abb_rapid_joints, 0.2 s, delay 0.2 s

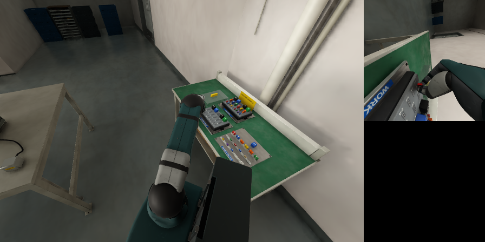R joints 84 65 72 -14 -52, 122 -767 869, -42 -51 -74, 71 -70 8, 0, tips 15 40 123, 16 55 126, 7 45 64. Torso joints 666. Base. Head -68 46. Camera -30 99 1618, 26 -64 -72, -93 -38 0
MoveAbsJ [84.1,64.9,72.1,-13.9,-52.2], vmax, fine, tool0;
g_MoveTo 0.0;
Set_thumb [15.0,40.5,123.5];
Set_index [16.1,54.6,126.0];
Set_middle [6.7,45.2,63.7];
Set_torso [665.6];
Set_base [0.0,0.0,0.0];
Set_head [-67.9,46.1];

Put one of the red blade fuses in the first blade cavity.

MoveAbsJ [84.2,65.5,72.0,-14.0,-52.3], vmax, fine, tool0;
Set_thumb [19.7,61.5,114.5];
Set_index [20.4,32.0,116.1];
Set_middle [6.7,45.2,62.6];
Set_base [-0.1,0.0,0.0];
Set_head [-67.7,46.0];
